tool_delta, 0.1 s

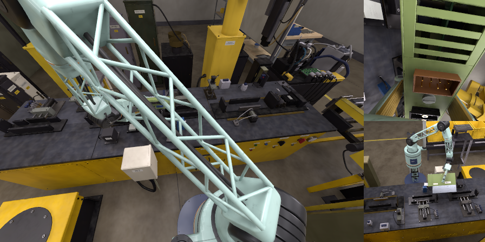R -258 622 659, 33 50 80, -7 -84 55, 59. Camera 898, 0 78 62, 100 0 0

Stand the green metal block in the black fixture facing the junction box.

R549501472496503501490
